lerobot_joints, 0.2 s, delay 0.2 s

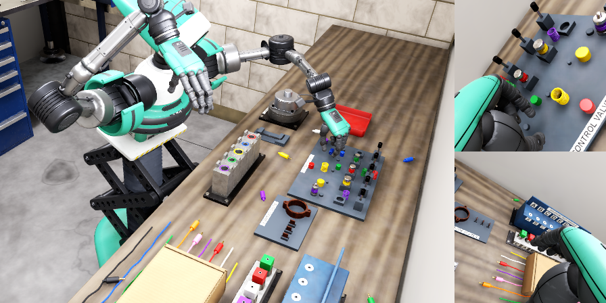R joints 153 59 -80 99 -80 109 -138, 430 -252 1239, 0 0 -100, 100 0 0, 96, tips 15 -12 123, 21 106 124, 4 106 125, -13 107 122, -28 104 102. L joints 119 59 -98 101 78 -64 34, 612 228 932, -1 4 -100, -98 21 1, 12, tips 15 -28 124, 15 -66 126, 7 -43 74, -10 -40 66, -21 -39 60. Torso joints 154. Base. Camera 1051 -952 1744, -48 67 -57, 78 62 7
{"right_j1.pos": 153.0, "right_j2.pos": 58.5, "right_j3.pos": -80.2, "right_j4.pos": 98.9, "right_j5.pos": -80.4, "right_j6.pos": 108.6, "right_j7.pos": -137.6, "right_grip.pos": 100, "right_thumb_x.pos": 15.0, "right_thumb_y.pos": -12.0, "right_thumb_z.pos": 123.1, "right_index_x.pos": 21.1, "right_index_y.pos": 105.6, "right_index_z.pos": 124.2, "right_middle_x.pos": 4.0, "right_middle_y.pos": 106.3, "right_middle_z.pos": 125.3, "right_ring_x.pos": -12.5, "right_ring_y.pos": 106.7, "right_ring_z.pos": 121.6, "right_little_x.pos": -28.1, "right_little_y.pos": 104.4, "right_little_z.pos": 102.2, "left_j1.pos": 119.3, "left_j2.pos": 58.5, "left_j3.pos": -97.6, "left_j4.pos": 101.0, "left_j5.pos": 77.7, "left_j6.pos": -63.7, "left_j7.pos": 33.9, "left_grip.pos": 12, "left_thumb_x.pos": 15.4, "left_thumb_y.pos": -27.7, "left_thumb_z.pos": 124.2, "left_index_x.pos": 15.3, "left_index_y.pos": -66.1, "left_index_z.pos": 125.5, "left_middle_x.pos": 6.6, "left_middle_y.pos": -43.1, "left_middle_z.pos": 74.2, "left_ring_x.pos": -10.0, "left_ring_y.pos": -39.9, "left_ring_z.pos": 65.6, "left_little_x.pos": -21.3, "left_little_y.pos": -38.8, "left_little_z.pos": 60.0, "t1.pos": 153.6, "forward.pos": 0.0, "left.pos": 0.0, "turn_left.pos": 0.0}

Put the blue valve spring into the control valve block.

{"right_j1.pos": 153.0, "right_j2.pos": 58.5, "right_j3.pos": -80.2, "right_j4.pos": 98.8, "right_j5.pos": -80.4, "right_j6.pos": 108.6, "right_j7.pos": -137.6, "right_grip.pos": 100, "right_thumb_x.pos": 14.9, "right_thumb_y.pos": -12.0, "right_thumb_z.pos": 123.1, "right_index_x.pos": 21.1, "right_index_y.pos": 105.6, "right_index_z.pos": 124.2, "right_middle_x.pos": 3.9, "right_middle_y.pos": 106.3, "right_middle_z.pos": 125.3, "right_ring_x.pos": -12.6, "right_ring_y.pos": 106.7, "right_ring_z.pos": 121.6, "right_little_x.pos": -28.2, "right_little_y.pos": 104.3, "right_little_z.pos": 102.2, "left_j1.pos": 123.9, "left_j2.pos": 52.0, "left_j3.pos": -103.0, "left_j4.pos": 101.8, "left_j5.pos": 67.9, "left_j6.pos": -75.5, "left_j7.pos": 42.3, "left_grip.pos": 12, "left_thumb_x.pos": 15.4, "left_thumb_y.pos": -27.8, "left_thumb_z.pos": 124.2, "left_index_x.pos": 15.2, "left_index_y.pos": -65.9, "left_index_z.pos": 125.5, "left_middle_x.pos": 6.6, "left_middle_y.pos": -43.2, "left_middle_z.pos": 74.4, "left_ring_x.pos": -10.1, "left_ring_y.pos": -40.0, "left_ring_z.pos": 65.7, "left_little_x.pos": -20.9, "left_little_y.pos": -38.8, "left_little_z.pos": 59.9, "t1.pos": 153.4, "forward.pos": 0.0, "left.pos": 0.2, "turn_left.pos": 0.0}
